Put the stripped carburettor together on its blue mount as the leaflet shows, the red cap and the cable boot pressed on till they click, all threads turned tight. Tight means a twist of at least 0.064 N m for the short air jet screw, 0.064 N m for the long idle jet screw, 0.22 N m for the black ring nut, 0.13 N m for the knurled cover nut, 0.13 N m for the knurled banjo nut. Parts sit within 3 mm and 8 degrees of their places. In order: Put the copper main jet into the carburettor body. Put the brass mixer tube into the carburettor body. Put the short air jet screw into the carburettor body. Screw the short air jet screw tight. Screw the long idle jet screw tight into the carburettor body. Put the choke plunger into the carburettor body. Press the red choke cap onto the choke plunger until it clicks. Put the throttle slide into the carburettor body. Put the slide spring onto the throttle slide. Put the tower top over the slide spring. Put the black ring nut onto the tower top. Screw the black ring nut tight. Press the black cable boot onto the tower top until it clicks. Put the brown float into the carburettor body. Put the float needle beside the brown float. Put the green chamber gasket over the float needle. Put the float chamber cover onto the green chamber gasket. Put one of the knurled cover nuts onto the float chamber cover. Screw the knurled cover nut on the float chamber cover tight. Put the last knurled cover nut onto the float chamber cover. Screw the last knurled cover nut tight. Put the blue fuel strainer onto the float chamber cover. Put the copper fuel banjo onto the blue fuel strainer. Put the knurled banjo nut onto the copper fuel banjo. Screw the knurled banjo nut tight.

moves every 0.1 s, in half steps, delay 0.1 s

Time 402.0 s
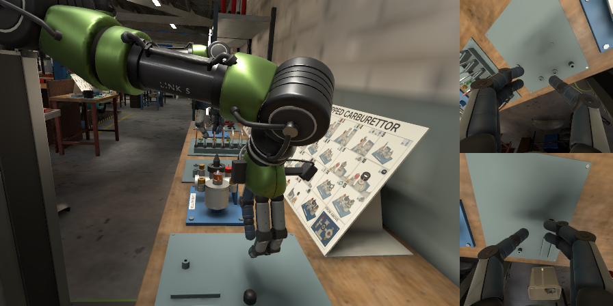C517 R514567336500600501531501405024t500479646i512520646m488520646e440486342 L488549468514597519443524421040t500529646i512472646m488472646e404489458

R486550459
R481542479
R484526493
R492512500
hold
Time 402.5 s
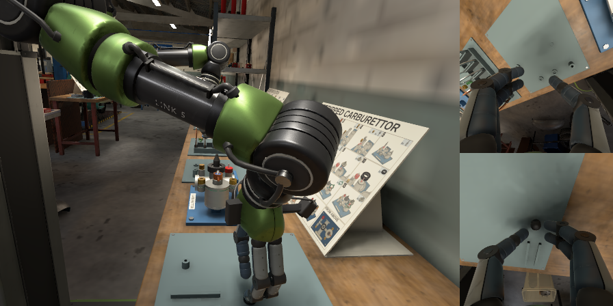C517 R511575331500600500533500406024t500479646i512520646m488520646e442485340 L487549468514597519443524421040t500529646i512472646m488472646e404489458

hold
hold
R498508504
R498518506
R498524504
R500522502
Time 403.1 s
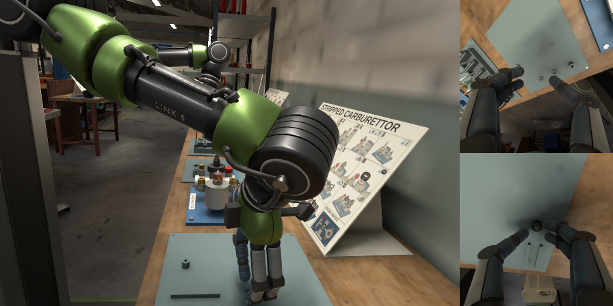C517 R511578331500600500533500406024t500479646i512520646m488520646e444484339 L487549468514597519443524421040t500529646i512472646m488472646e404489458

R498516502
R500510502
hold
hold
hold
